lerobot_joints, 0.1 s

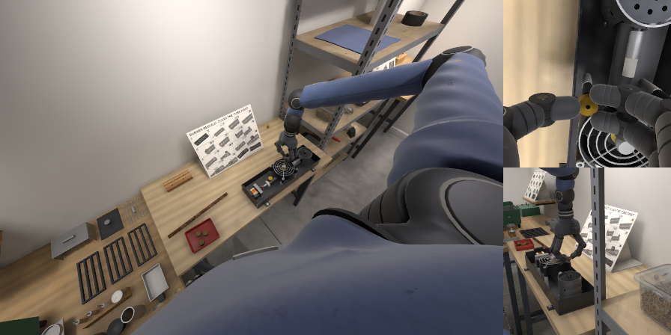R joints 87 65 -114 111 -66 -11 -62, 612 -463 952, 0 0 -100, -96 -27 0, 9, tips 0 -18 157, 15 12 160, -15 15 160. Torso joints 918. Base. Head -24 55. Camera 123 -39 1722, 52 -23 -82, -41 -91 0
{"j1.pos": 87.1, "j2.pos": 65.2, "j3.pos": -113.7, "j4.pos": 110.7, "j5.pos": -65.7, "j6.pos": -10.6, "j7.pos": -62.3, "grip.pos": 6, "thumb_x.pos": 0.0, "thumb_y.pos": -18.2, "thumb_z.pos": 157.5, "index_x.pos": 15.2, "index_y.pos": 11.7, "index_z.pos": 159.9, "middle_x.pos": -15.2, "middle_y.pos": 14.8, "middle_z.pos": 159.8, "t1.pos": 917.7, "forward.pos": 0.0, "left.pos": 0.0, "turn_left.pos": 0.0, "pan.pos": -23.9, "tilt.pos": 54.8}

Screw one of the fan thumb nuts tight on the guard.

{"j1.pos": 86.1, "j2.pos": 65.3, "j3.pos": -112.6, "j4.pos": 110.9, "j5.pos": -66.1, "j6.pos": -11.3, "j7.pos": -37.7, "grip.pos": 0, "thumb_x.pos": 0.0, "thumb_y.pos": -12.4, "thumb_z.pos": 154.5, "index_x.pos": 15.2, "index_y.pos": 5.8, "index_z.pos": 156.0, "middle_x.pos": -15.2, "middle_y.pos": 7.5, "middle_z.pos": 155.9, "t1.pos": 918.2, "forward.pos": 0.0, "left.pos": 0.1, "turn_left.pos": 0.0, "pan.pos": -23.9, "tilt.pos": 54.8}
